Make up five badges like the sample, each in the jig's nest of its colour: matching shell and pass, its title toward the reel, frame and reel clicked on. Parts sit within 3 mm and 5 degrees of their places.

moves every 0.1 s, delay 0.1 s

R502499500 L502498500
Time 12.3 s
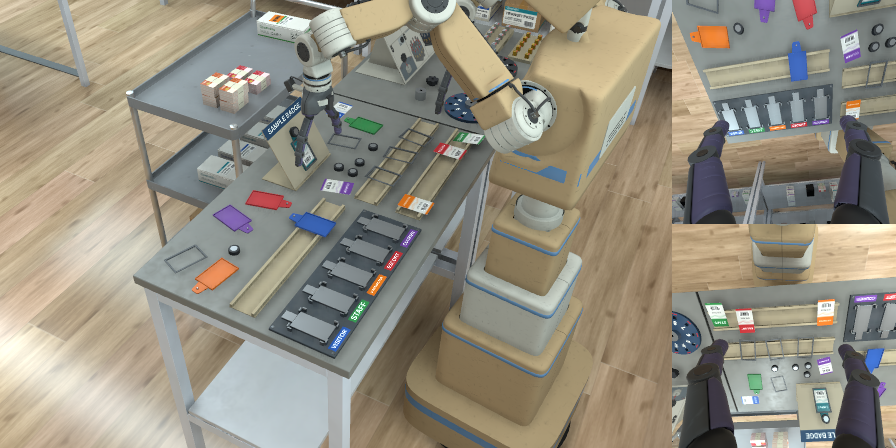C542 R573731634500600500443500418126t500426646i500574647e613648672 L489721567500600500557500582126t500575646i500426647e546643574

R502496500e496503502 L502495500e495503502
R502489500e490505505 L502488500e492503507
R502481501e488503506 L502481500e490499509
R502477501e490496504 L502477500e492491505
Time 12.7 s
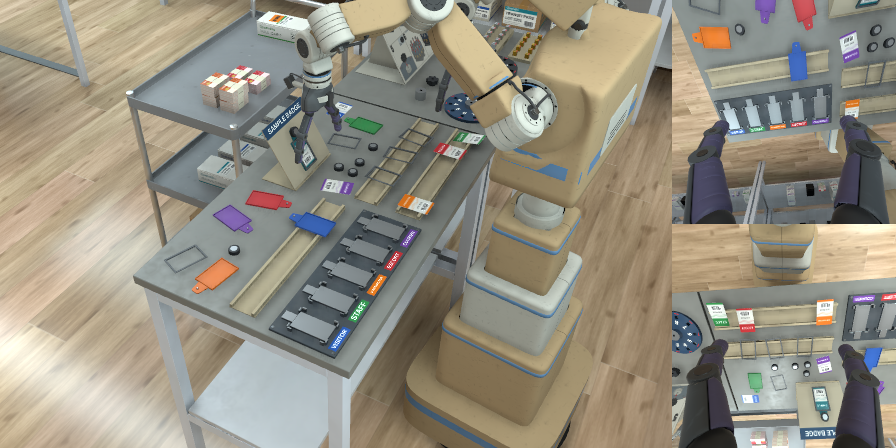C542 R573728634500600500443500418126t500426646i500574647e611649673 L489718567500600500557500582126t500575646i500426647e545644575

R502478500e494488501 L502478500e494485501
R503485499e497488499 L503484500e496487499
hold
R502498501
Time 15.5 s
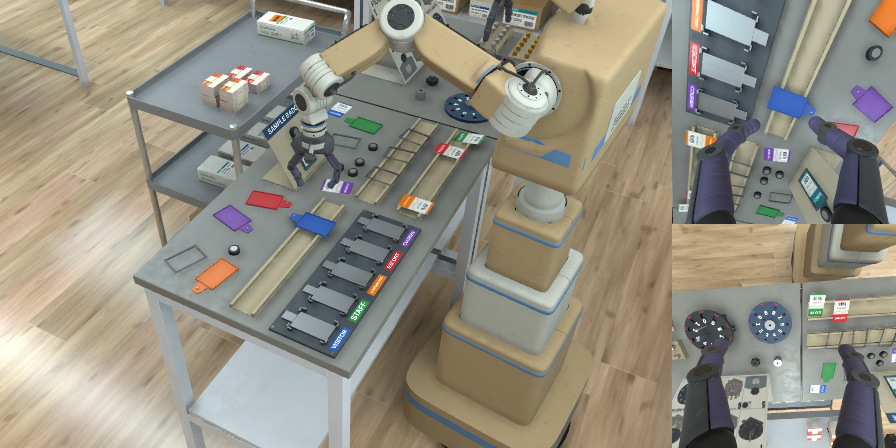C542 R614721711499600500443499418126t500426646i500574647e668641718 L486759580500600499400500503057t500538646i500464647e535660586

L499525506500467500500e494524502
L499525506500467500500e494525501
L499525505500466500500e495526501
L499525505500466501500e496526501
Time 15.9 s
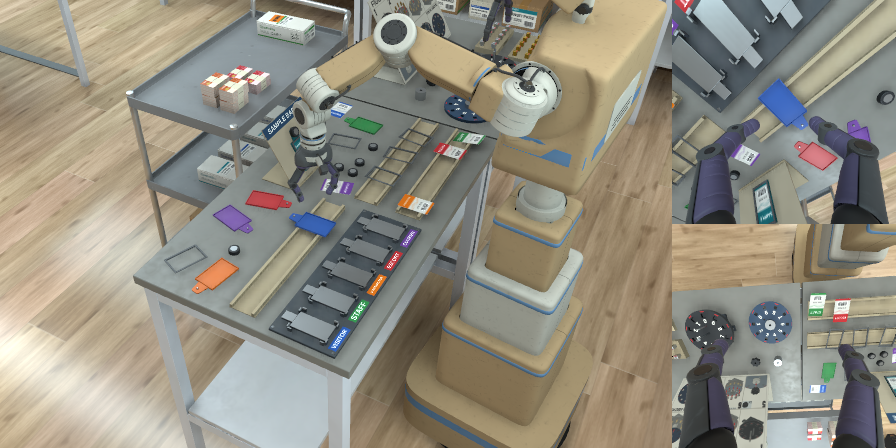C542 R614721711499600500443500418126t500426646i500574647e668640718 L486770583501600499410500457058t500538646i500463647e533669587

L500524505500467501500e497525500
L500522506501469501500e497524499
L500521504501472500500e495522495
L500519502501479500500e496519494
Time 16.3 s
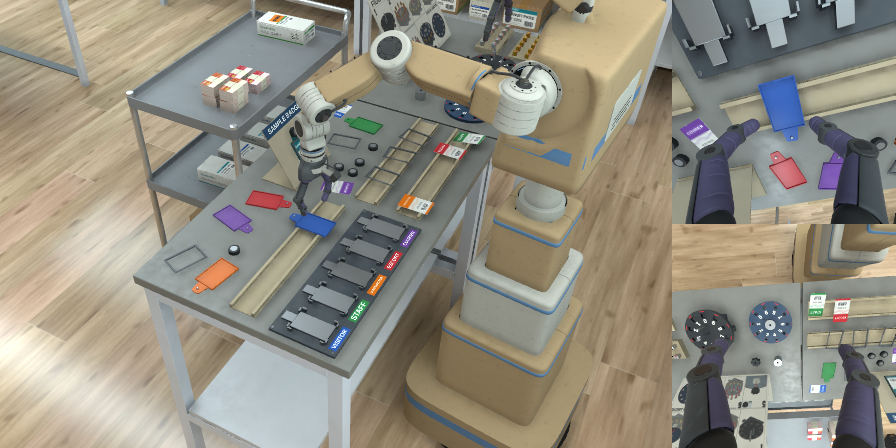C542 R614720711499600500443500418126t500426646i500574647e668640718 L485780586500600500438500421058t500538646i500463647e532679588

L500517500500487500500e497518495
L500508500500494501500
hold
hold
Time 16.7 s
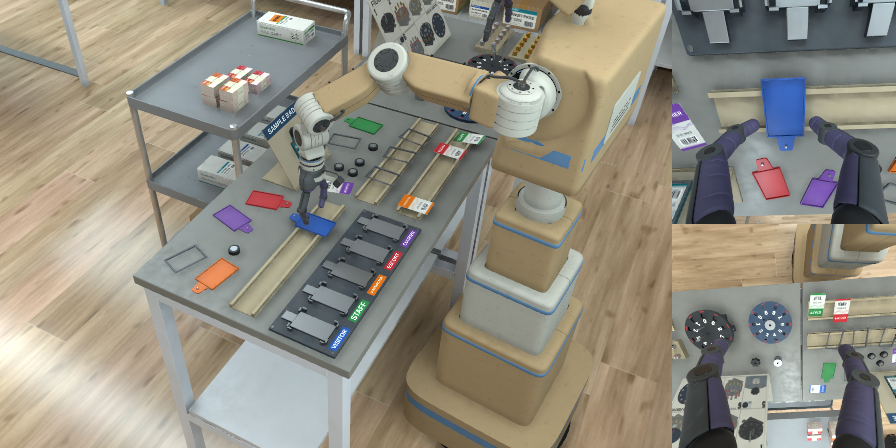C542 R614721711500600500443500418126t500426646i500574647e668641717 L485786586500600500452500412058t500538646i500463647e531685586

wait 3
R501498498 L502498498
hold
R501498498
R501498498 L502498499
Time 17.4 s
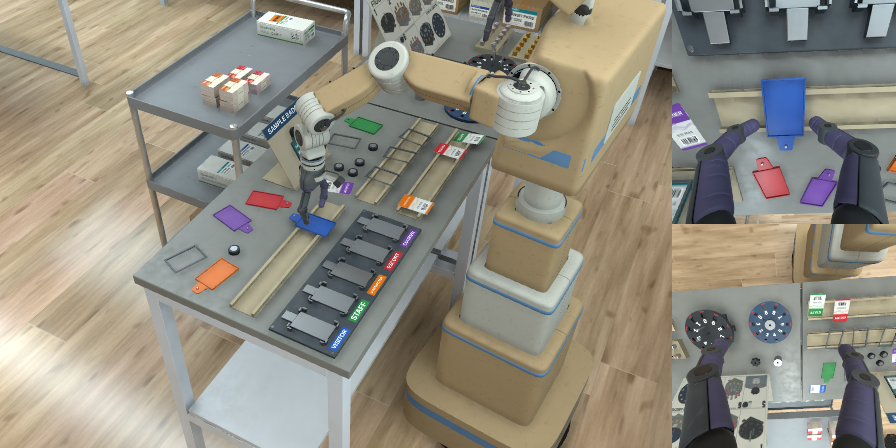C542 R614720711500600500443500418126t500426646i500574647e668641717 L485786586500600500452500412058t500538646i500463647e531685587

hold
hold
L501503498
L501508498
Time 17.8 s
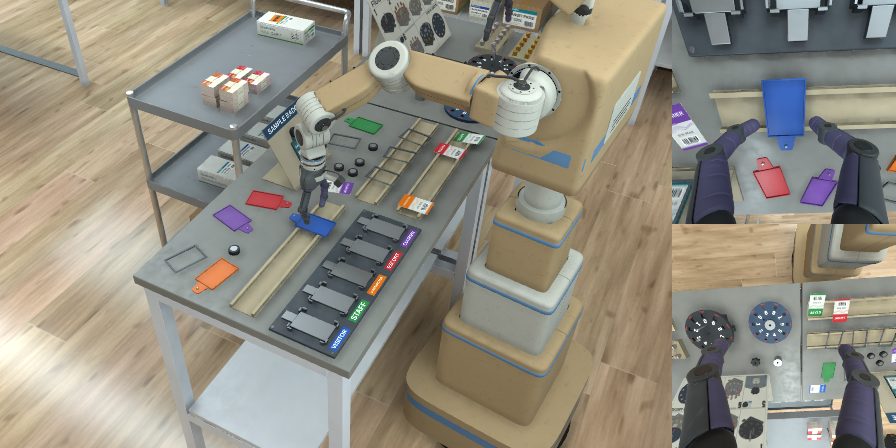C542 R614720711500600500443500418126t500426646i500574647e668641717 L485786586500600500452500412058t500538646i500463647e531685587

L501511498
L501511499
L501510498
L501509498
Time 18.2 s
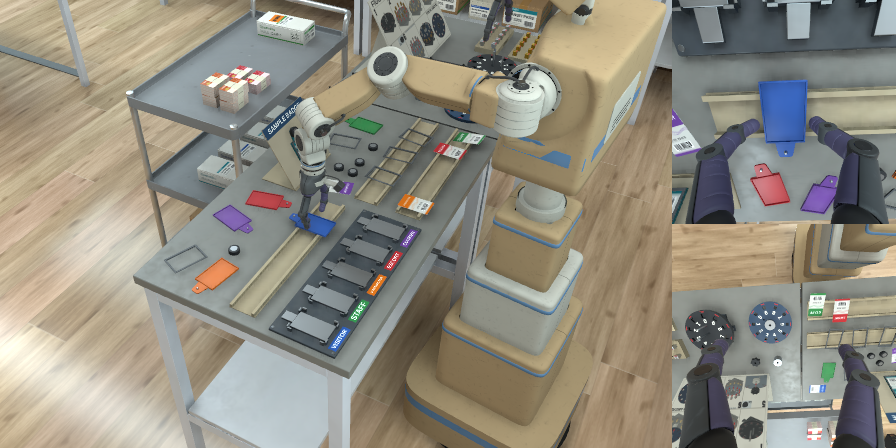C542 R614720711500600500443500418126t500426646i500574647e668641717 L485790586500600500452500412058t500538646i500463647e531688586

L501505499
hold
hold
hold
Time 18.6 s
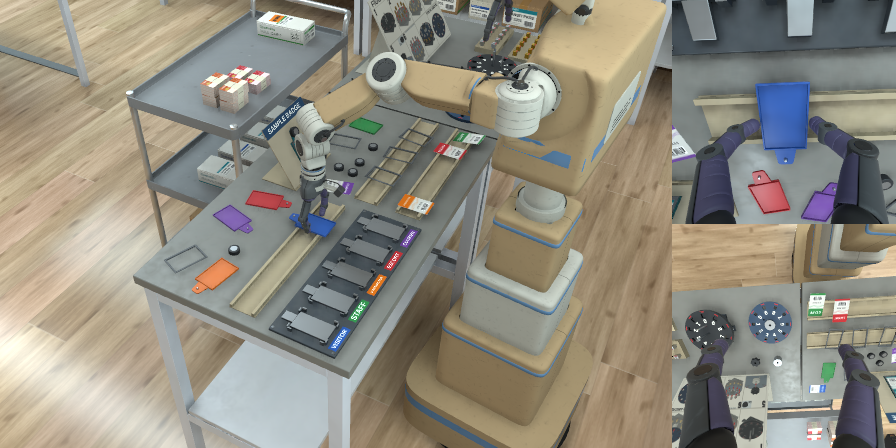C542 R614720711500600500443500418126t500426646i500574647e668641717 L485793586500600500452500412058t500538646i500463647e530690585

Lt500488500i500512500
hold
Lt500489500i500512500
Lt500494499i500510498
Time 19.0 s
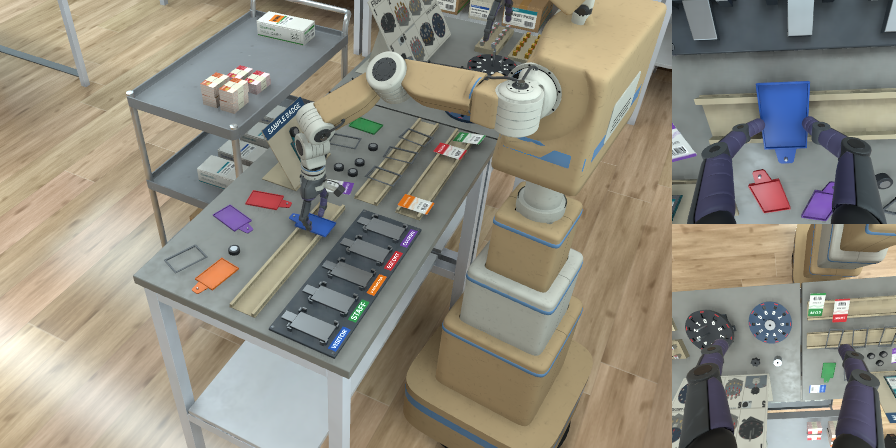C542 R614720711499600500443500418126t500426646i500574647e668641717 L485792586500600500452500412041t500528646i500471647e530690585

Lt500493498i500512497
L501500498t500492497i500513496
Lt500491497i500515496
Lt500489497i500516495
Li500517495
Lt500488496i500519494
Lt500487496i500520494
L501497498t500486496i500521493
L501493498t500485496i500523493
L501488499t500484495i500524492
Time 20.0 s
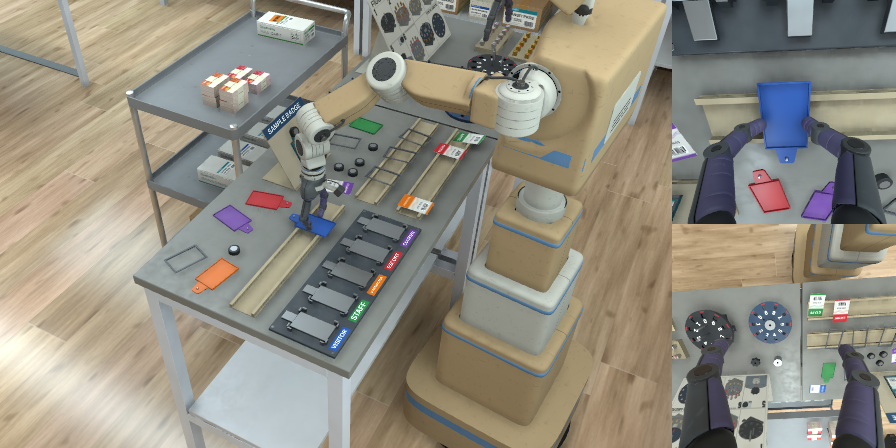C542 R614720711500600500443500418126t500426646i500574647e668641717 L485792586500600500452500412041t500529646i500471647e530690585

L502485500
L502486500
hold
hold
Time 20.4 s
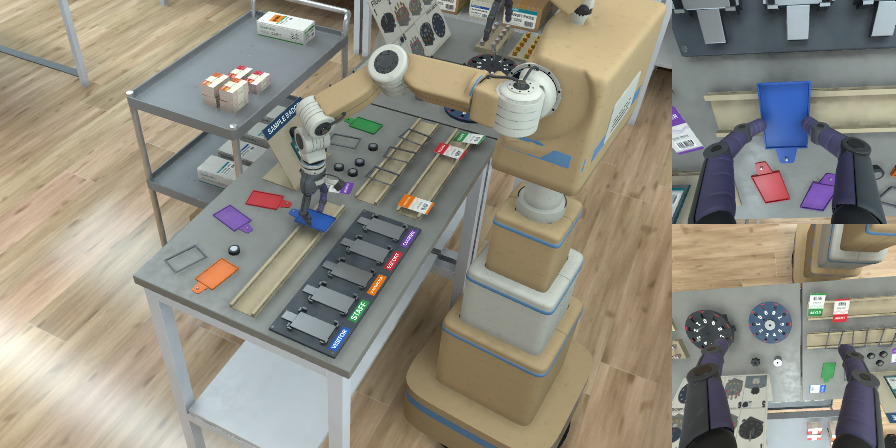C542 R614720711500600500443500418126t500426646i500574647e668641717 L485788586500600500452500412041t500528646i500471647e531686587

hold
L500496489
L501493477e495500496
L501491461e494498492
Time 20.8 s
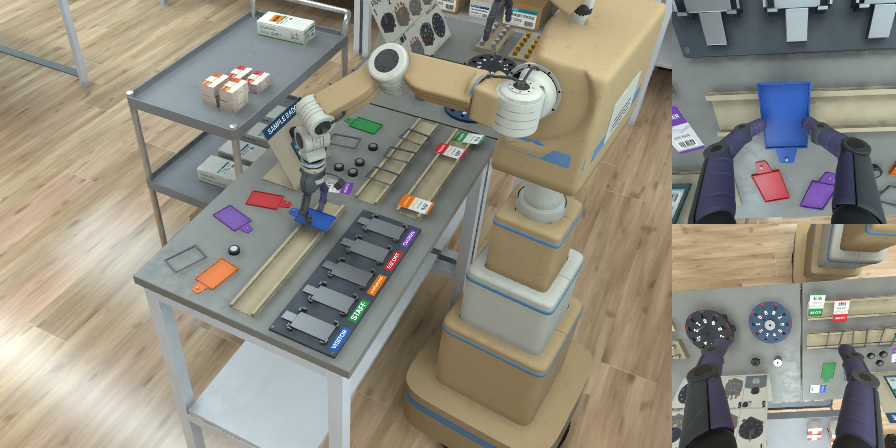C542 R614720711500600500443500418126t500426646i500574647e668641717 L485787585500600500452500412041t500528646i500471647e531686586

L501491448e491499487
L500493439
L501495435
L501497432
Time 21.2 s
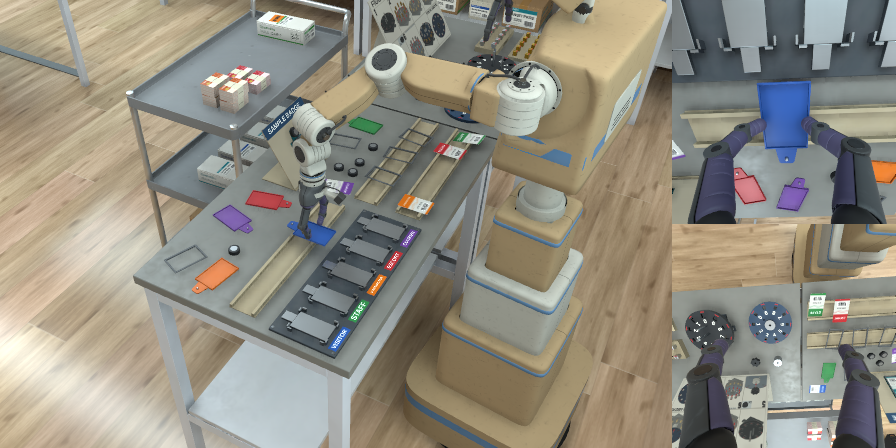C542 R614720711500600500443500418126t500426646i500574647e668640717 L485784562500600500452500412041t500528646i500471647e526685579

L501499433
L501499432
L501499434
L500499434
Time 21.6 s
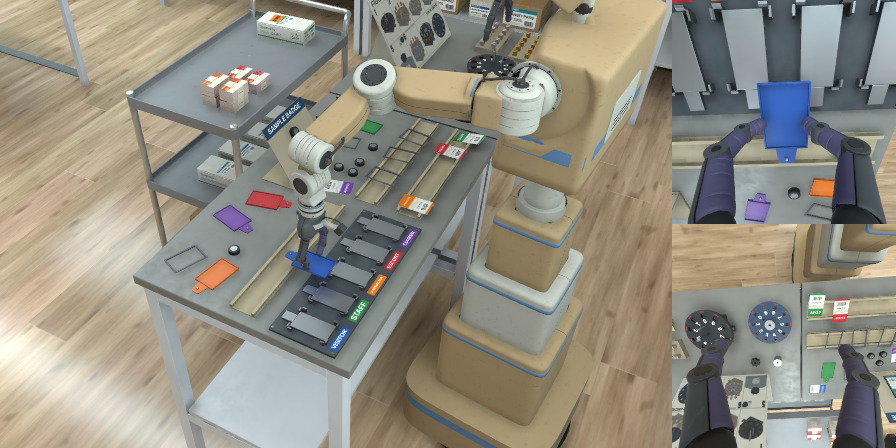C542 R614720711500600500443500418126t500426646i500574647e668640717 L485784538500600500452500412041t500528646i500471647e521687567

L501500434
L501504438
L501508448
L501511465
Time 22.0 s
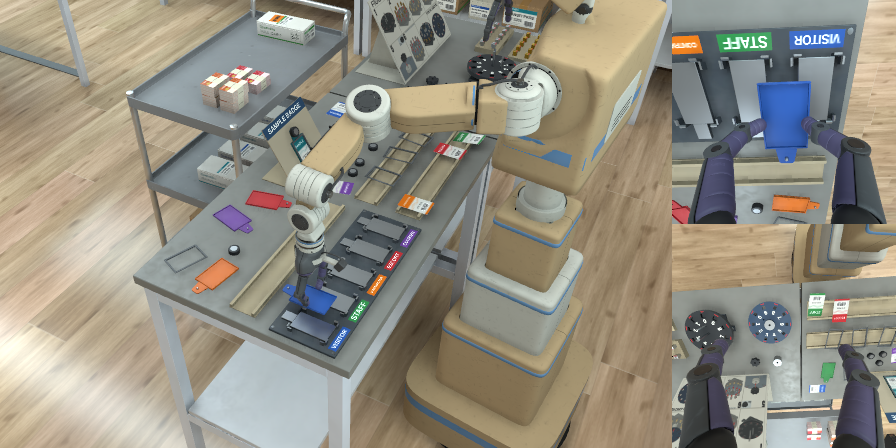C542 R614720711499600500443500418126t500426646i500574647e668640717 L486785511501600500452500412041t500528646i500471647e517690546

L501512482
L501508494
hold
hold
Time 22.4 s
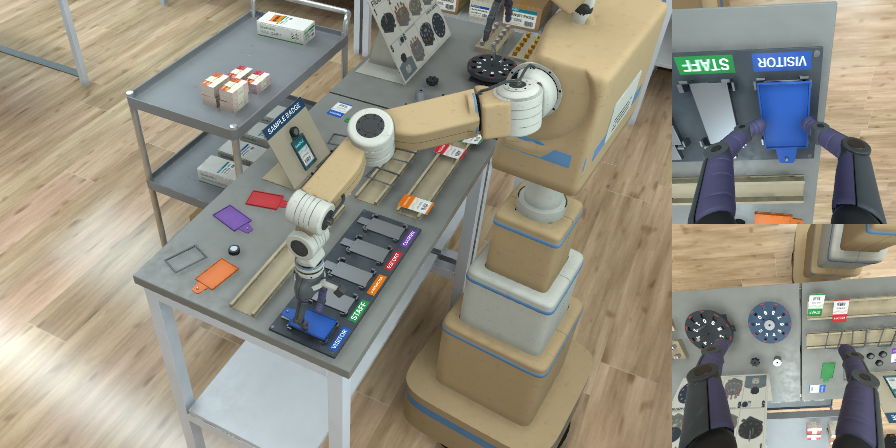C542 R614720711500600500443500418126t500426646i500574647e668640717 L486790501501600500452500412041t500528646i500471647e518694535

hold
hold
hold
L502498501
hold
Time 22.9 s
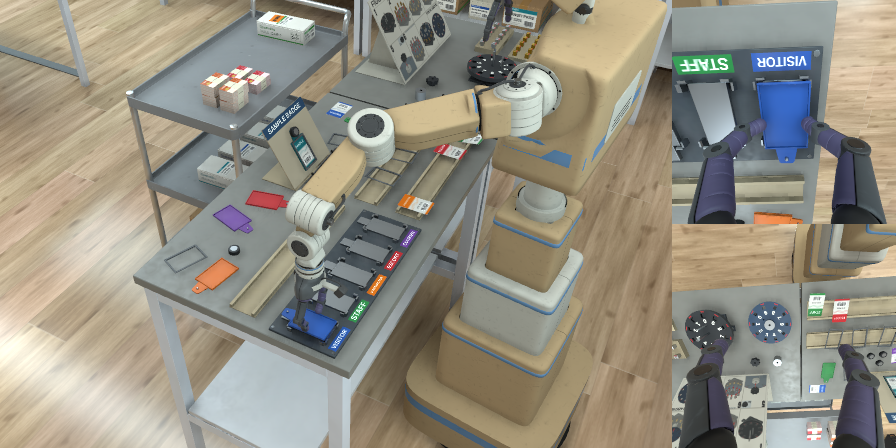C542 R614720711500600500443500418126t500426646i500574647e668640717 L486790501500600500452500412041t500528646i500471647e518694535

hold
L502498501
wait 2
L502501501
L502504501
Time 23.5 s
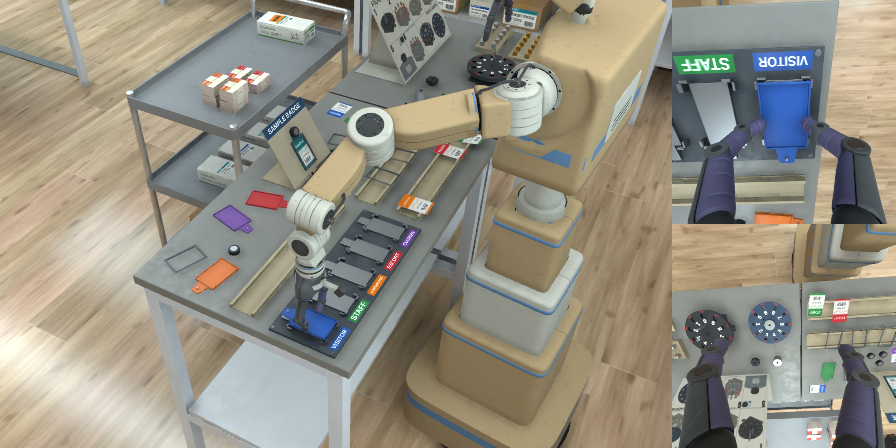C542 R614720711500600500443500418126t500426646i500574647e668640717 L486790501500600500452500412041t500528646i500471647e518694535

L502503501
hold
hold
L502499500
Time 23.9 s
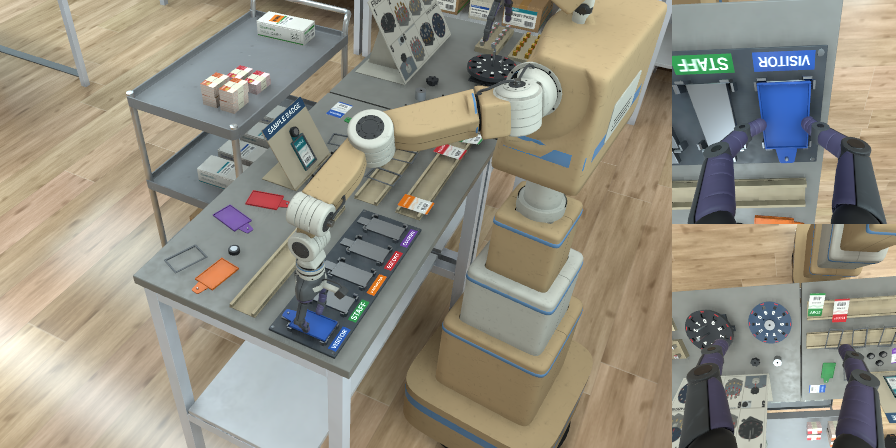C542 R614720711500600500443500418126t500426646i500574647e668640717 L486792501500600500452500412041t500529646i500471647e518695535

L502500500t500489497i500517495
Lt500499499i500504498
L501498500t500506500i500495500
L501496500t500507500i500493500
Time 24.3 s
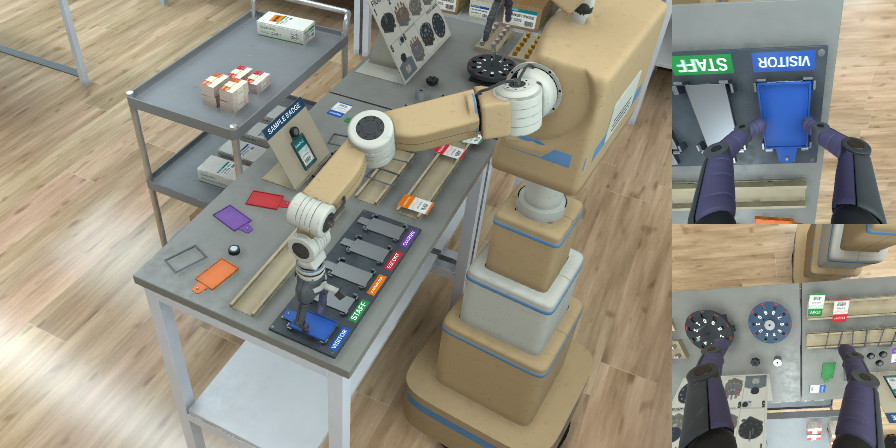C542 R614720711500600500443500418126t500426646i500574647e668640717 L486792501500600500452500412041t500529646i500472647e518696535

L501494501
L502490501t500502500
L502486501i500499500
L502485500
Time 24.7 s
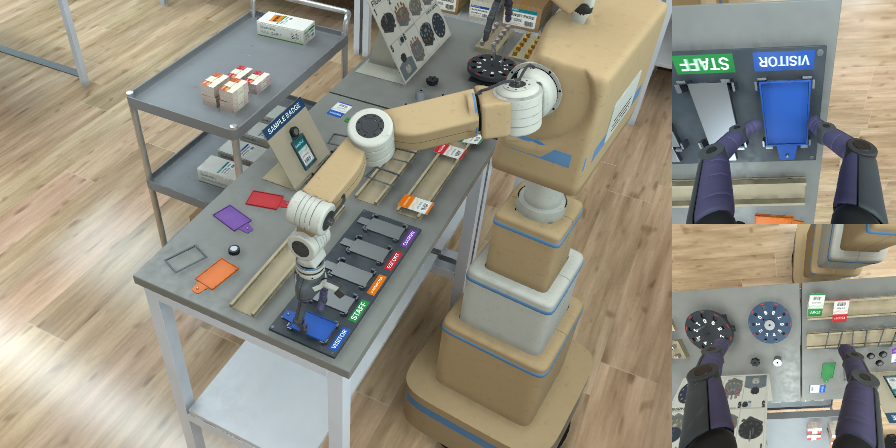C542 R614720711500600500443500418126t500426646i500574647e668640717 L486790501500600500452500412053t500535646i500466647e518694536

L501486500
L501491500
hold
hold
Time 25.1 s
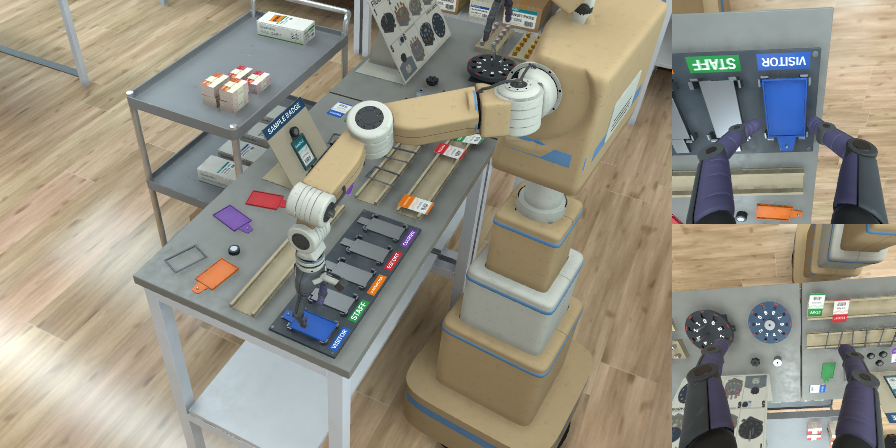C542 R614720711500600500443500418126t500426646i500574647e668640717 L486786501500600500452500412053t500535646i500465647e517691537

L502498501501500500500
hold
hold
hold
B501501506
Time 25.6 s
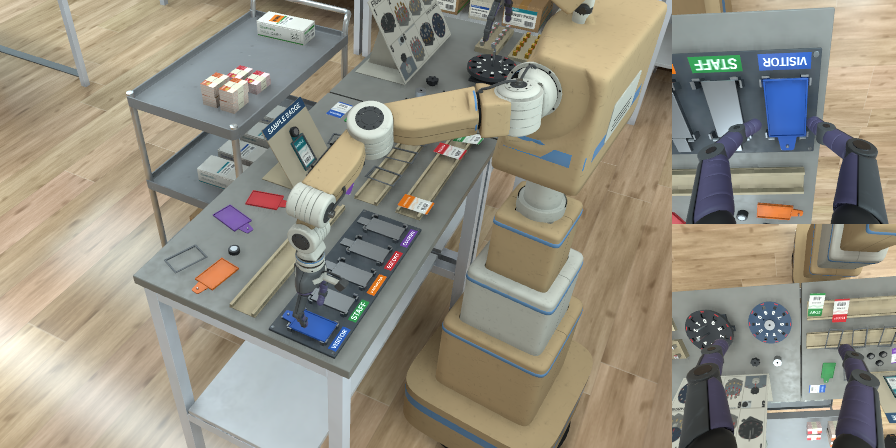C542 R614720711500600500443500418126t500426646i500574647e668640717 L486785501500600501452501412053t500535646i500465647e517691536

B504502517
L501499499 B506504529
B509506541
B511508552
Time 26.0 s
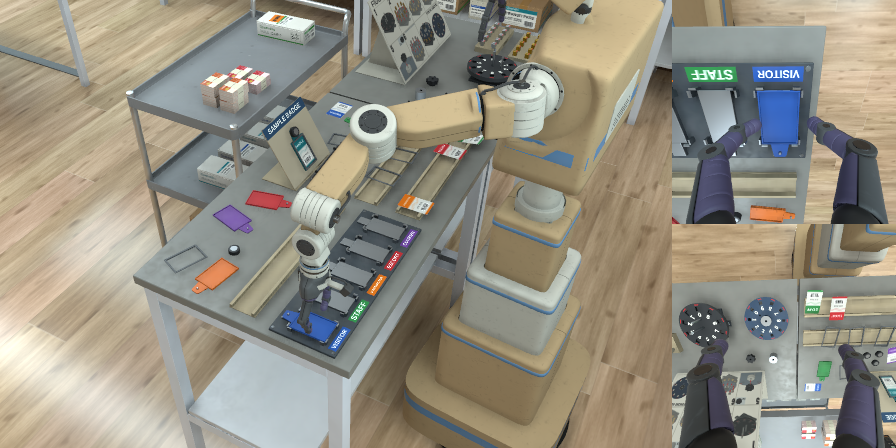C542 R608720710499600500447500415126t500426646i500574647e661640719 L489785495500600501456501410053t500535646i500465647e518691531

B513509560
B514510570
B516511576
B516512579
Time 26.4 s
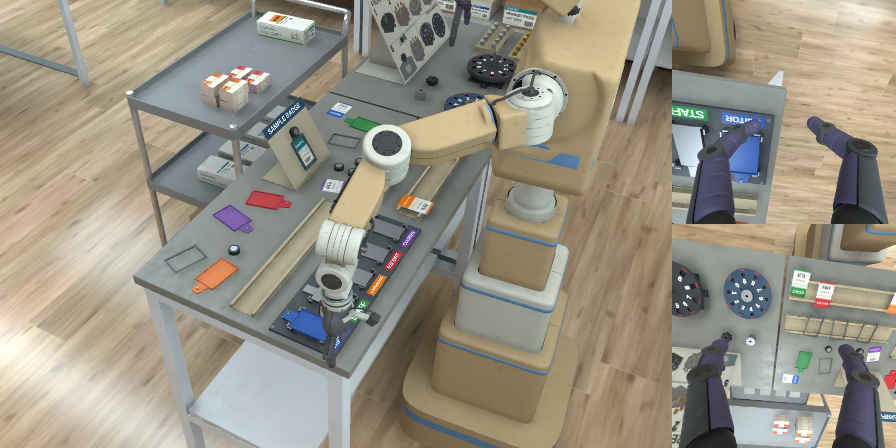C542 R582720704500600500462500407126t500426646i500574647e633640721 L502785472500600501472501404053t500535646i500465647e525691512

B517513581
B517513583
B516512580
B515511574
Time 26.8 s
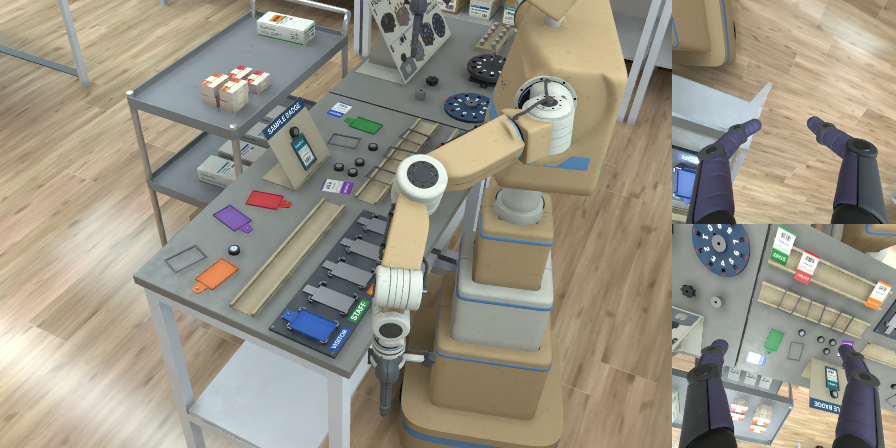C542 R550720688500600500485500401126t500426646i500574647e596640717 L526785444500600501495501400053t500535646i500465647e539691489

B515511570
B513510562
B511508552
B509506542
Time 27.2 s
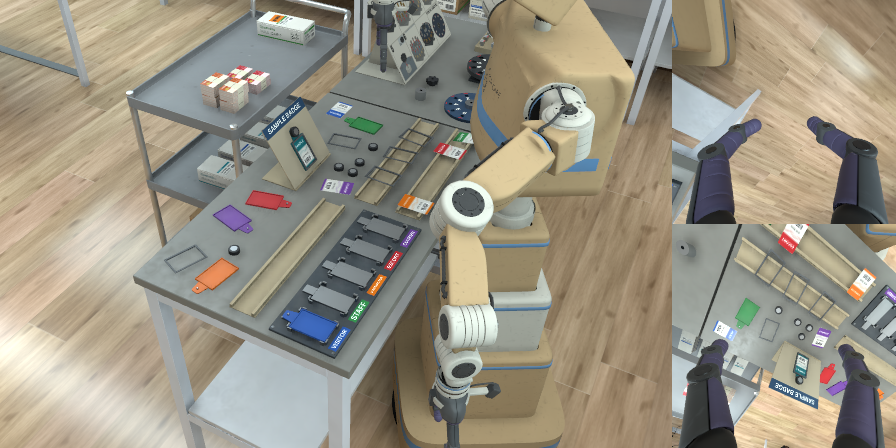C542 R527720669500600500505500400126t500426646i500574647e566640707 L551786425500600501515501401053t500535646i500465647e555691472

B506504530
B503502516
hold
hold
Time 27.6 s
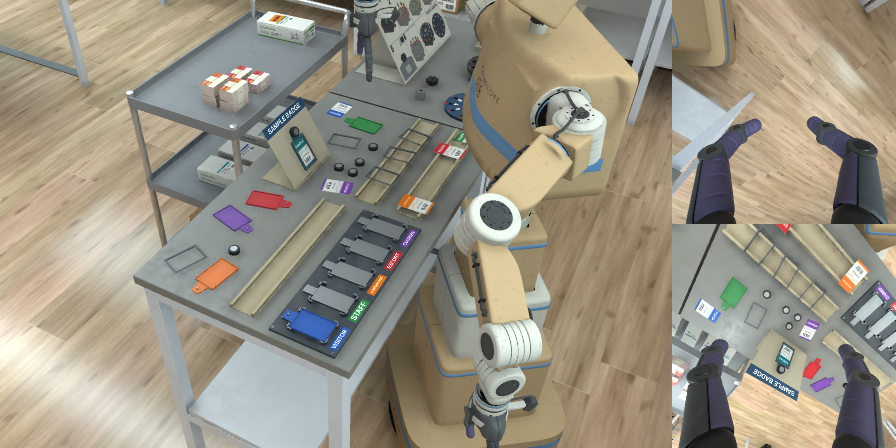C542 R517720659500600500514500401126t500426646i500574647e553640700 L564786418500600501524501403053t500535646i500465647e564691465

hold
hold
hold
Le501491498
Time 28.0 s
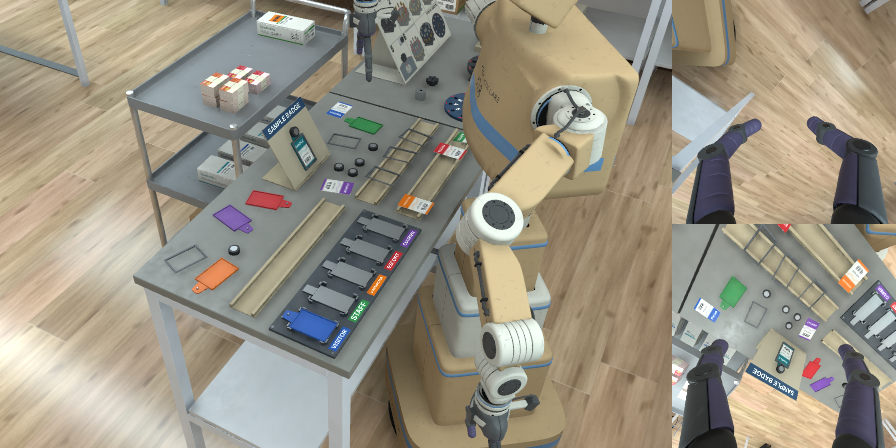C542 R517720659500600500514500401126t500426646i500574647e552640700 L564785418500600501524501403053t500535646i500465647e564691465

Le503481494
Le505477492
Le507477492
Le509478492
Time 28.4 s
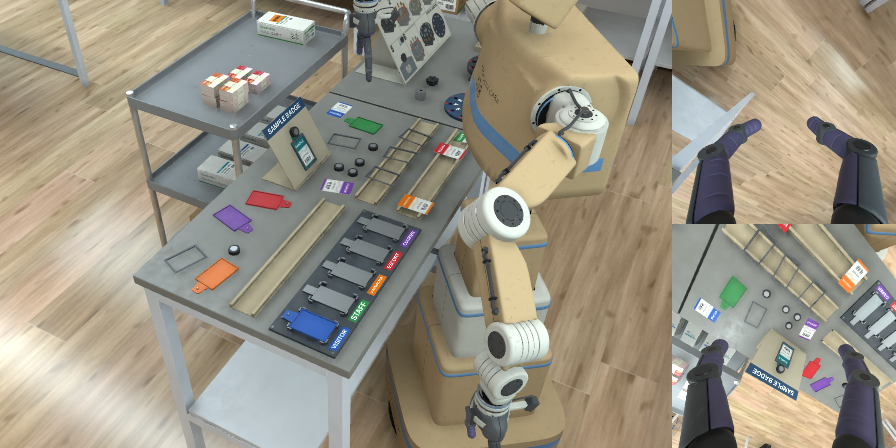C542 R517720659500600500514500401126t500426646i500574647e553640700 L564786418499600501524501403053t500535646i500465647e565685463

Le510479492
R501500502t500504500i500496500 L500498503e511482493
R500504506500498500500t500512500i500488500 L499496509500501500500e502486500
R499510512500496500500t500512500 L496494518500502500500e487492511
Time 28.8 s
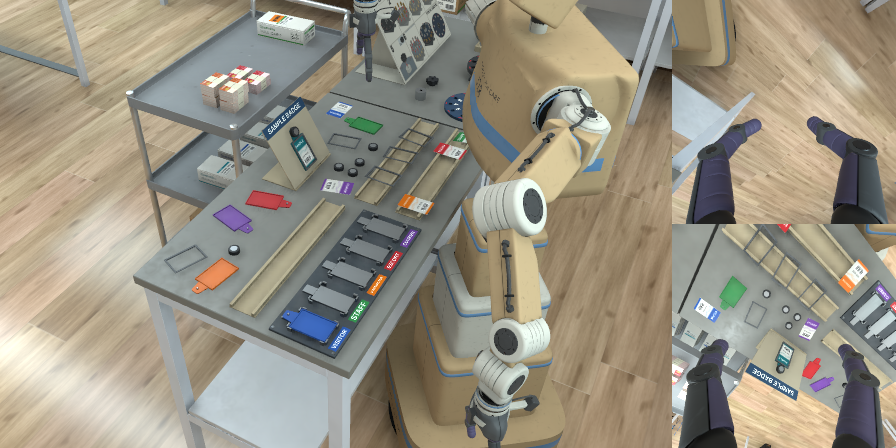C542 R517720659500600500514500401126t500427646i500573647e553640700 L564786418499600501524501403053t500535646i500465647e570677460

R498517519500494500500t500510499i500490499 L491490531499504500500e471491526
R497524524500492500500t500507500i500489500 L488486542499504499500e465489535
R496528528500490500500t500505500i500489500 L486479549500505500500e467480541
R495530531500489501500t500505500i500488500 L485474552500506500500e473474543
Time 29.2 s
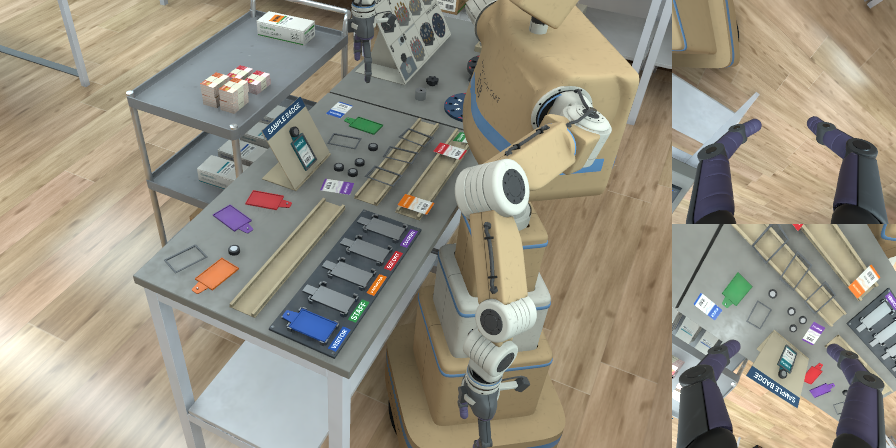C542 R516729667500600500524500403097t500442646i500556647e552647706 L560781432500600500519500402053t500535646i500465647e557669473

R495532533500488501500t500506500i500489500 L485471552500506500500
R495534534500488501500t500507500i500488500 L485469552501506499500
R495534534500488501500t500508500i500488500e500527514 L486469551501506499500
R494535535501487501500t500508500i500488500e500530514 L485469552501507500500
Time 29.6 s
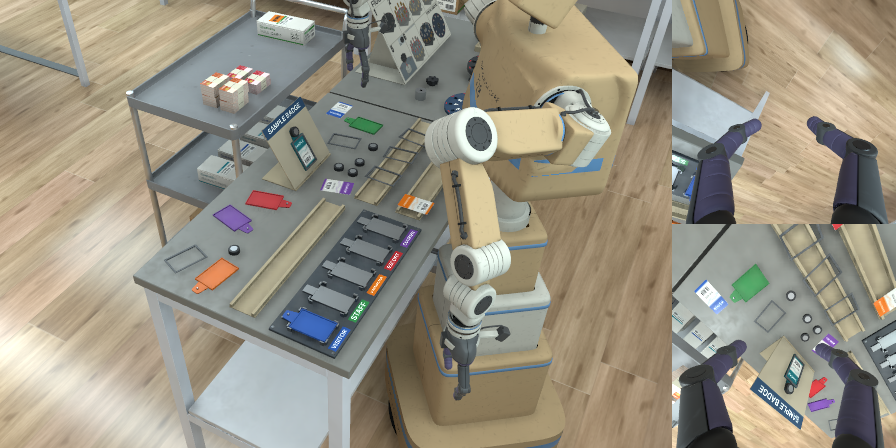C542 R513741678500600499538499408078t500449646i500544647e553654711 L554771450499600499511499401053t500535646i500465647e551660487

R494535535501487501500t500508500i500495500e500530512 L485469551501507500500e501468547
R495535534501487501500t500508500i500495500e501530510 L485469551501506499500e506469548
R495534533500488501500t500509500e501529508 L485469550501506499500e509472550
R495533533500488501500t500503500i500493499e500526505 L486470549501506499500e512477550
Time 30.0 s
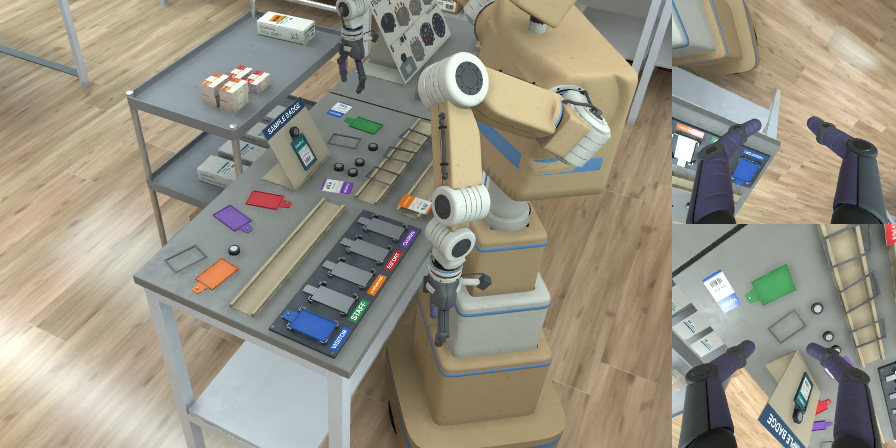C542 R510756693501600499555499416058t500459646i500534647e554667716 L547759472499600499502499400053t500535646i500465647e550646508

R494535534501487501500t500512498i500479495e498526503 L486472546501506500500e515480546
R494534533501487501500t500502500i500497500e496524500 L489476539501505500500e519479531
R493534533501487501500t500503500i500506501e494523498 L492481529501504500500e518480516
R493532533500487502500e492521496 L495487519501503500500e513486509
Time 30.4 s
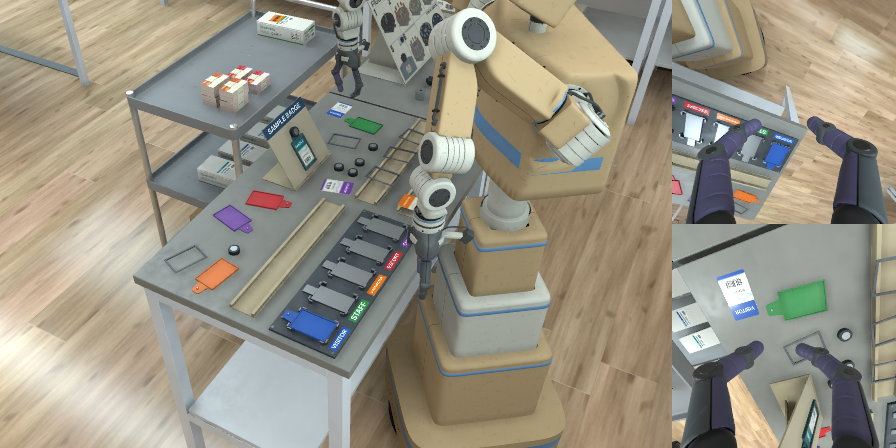C542 R507771707501600499569499428035t500469645i500520645e554677718 L541747491500600499494499400053t500535646i500465647e556637527

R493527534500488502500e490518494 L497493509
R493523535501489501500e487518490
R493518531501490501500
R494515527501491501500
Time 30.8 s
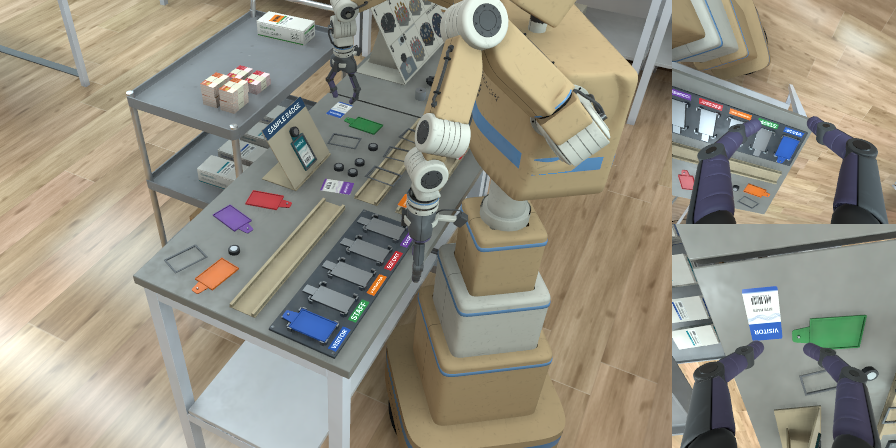C542 R504784722501600499580499441046t500468646i500531646e550685716 L539744496500600499492499400053t500535646i500465647e560633530

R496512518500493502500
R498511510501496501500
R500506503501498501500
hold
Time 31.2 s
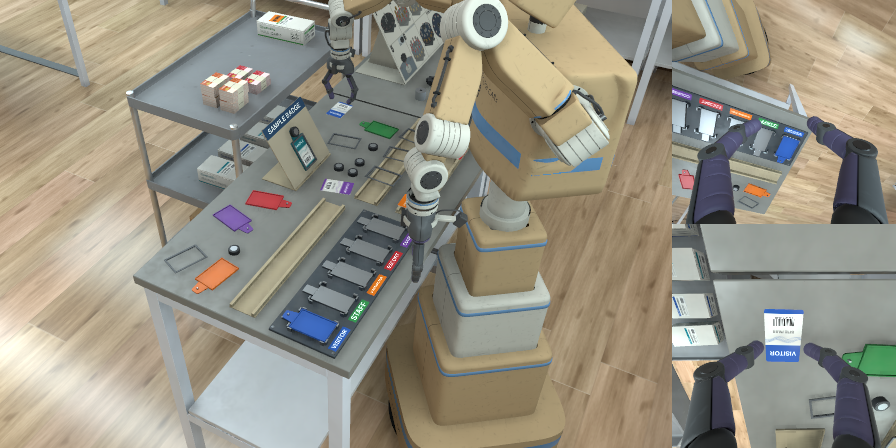C542 R502790730501600499586499449046t500468646i500531646e545690711 L539744496500600500492500400053t500535646i500465647e560633530

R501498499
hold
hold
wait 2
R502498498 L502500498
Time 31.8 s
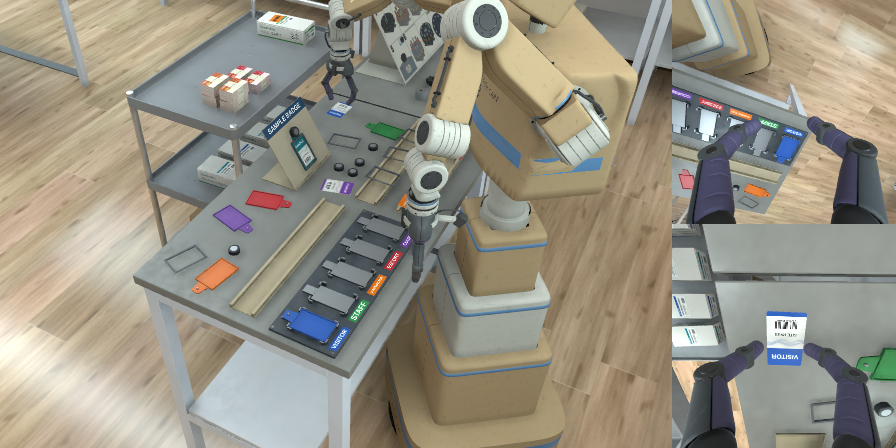C542 R502791731500600500586500450046t500468646i500531646e545691711 L539744496500600500492500400053t500535646i500465647e560633530

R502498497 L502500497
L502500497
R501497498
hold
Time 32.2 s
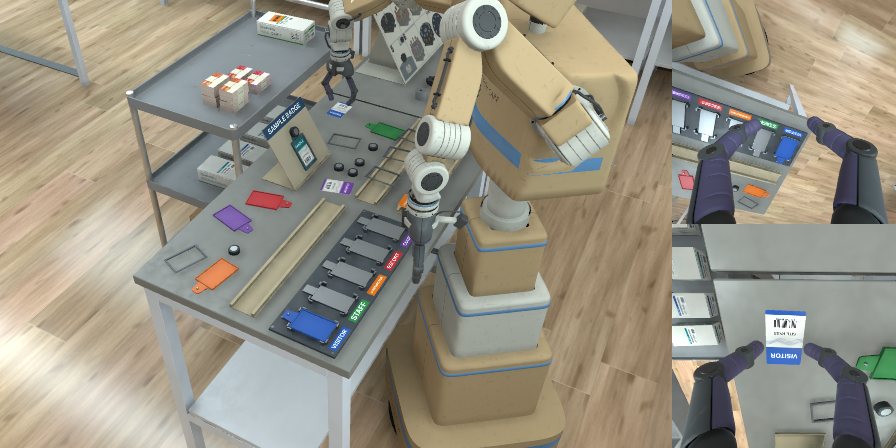C542 R502791730500600500586500450046t500468646i500531646e546691711 L539744496500600500492500400053t500535646i500465647e560633529

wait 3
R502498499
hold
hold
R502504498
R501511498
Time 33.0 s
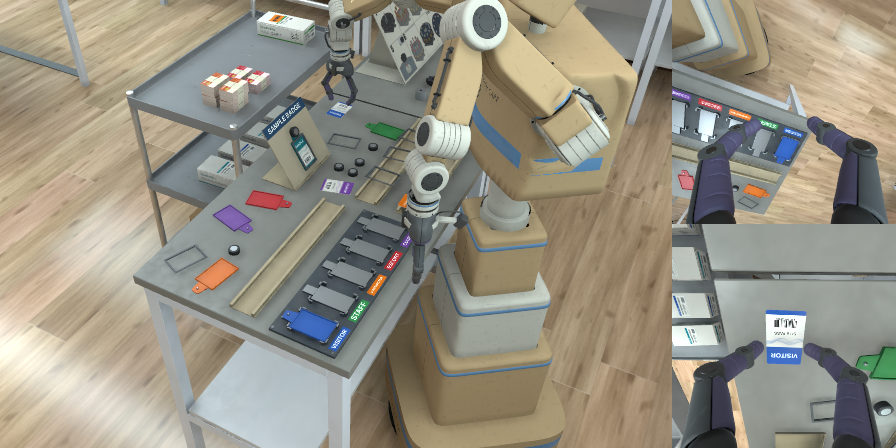C542 R502791730500600500586500450046t500468646i500531646e545691711 L539744496500600500492500400053t500535646i500465647e560633529

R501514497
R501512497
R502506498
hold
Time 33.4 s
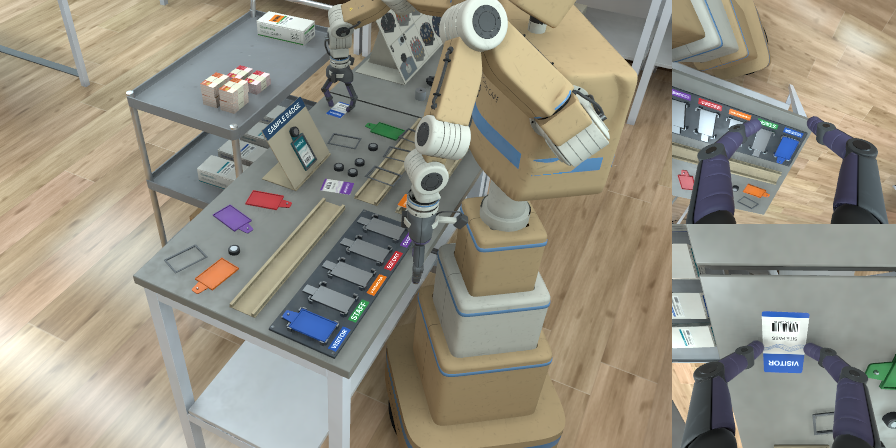C542 R501797730500600500586500450046t500468646i500531646e544695709 L539744496500600500492500400053t500535646i500465647e560633529

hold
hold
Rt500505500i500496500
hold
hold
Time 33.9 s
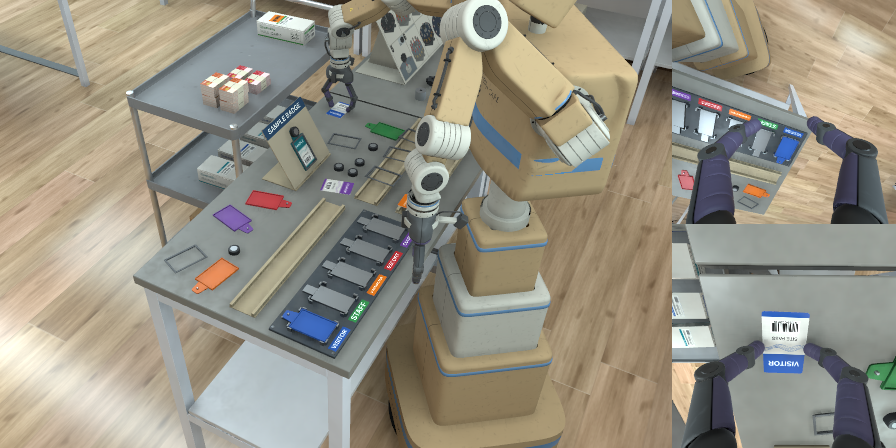C542 R501797730500600500586500450043t500470646i500530646e544695709 L539744496500600500492500400053t500535646i500465647e560633529

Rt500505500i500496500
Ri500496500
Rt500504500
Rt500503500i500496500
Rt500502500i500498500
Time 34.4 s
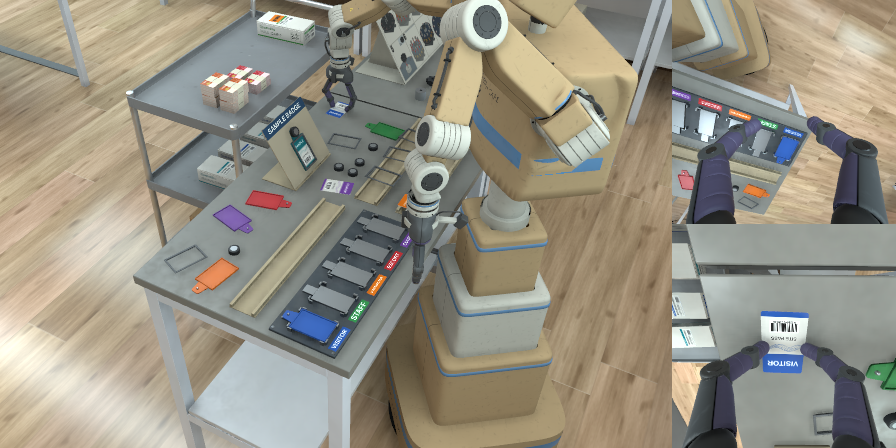C542 R501797730500600500586500450035t500475646i500527646e544695709 L539744496500600500492500400053t500535646i500465647e560633529

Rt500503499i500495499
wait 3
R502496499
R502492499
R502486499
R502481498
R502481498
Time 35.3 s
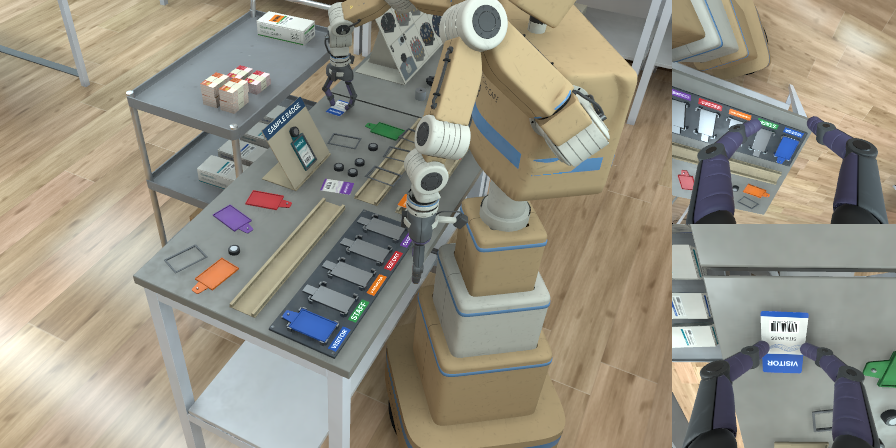C542 R501795730500600500586500450035t500475646i500527646e545693710 L539744496500600500492500400053t500535646i500465647e560633529

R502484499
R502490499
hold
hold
